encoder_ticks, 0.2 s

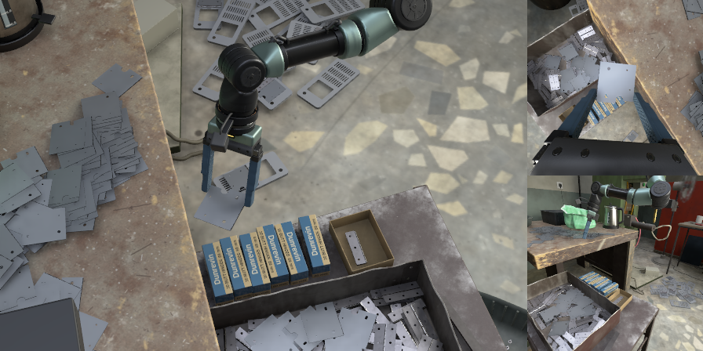R joints 70 -49 -55 133 -26 -83 140, 353 74 819, 33 5 -94, 12 -99 -1, 69. Torso joints 620. Camera 1046 576 2056, -49 -31 -81, -51 86 -2
2846,1492,1420,3566,1755,1101,3644,69,620

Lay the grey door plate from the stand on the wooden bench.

2972,1570,1338,3496,1760,1068,3668,59,620
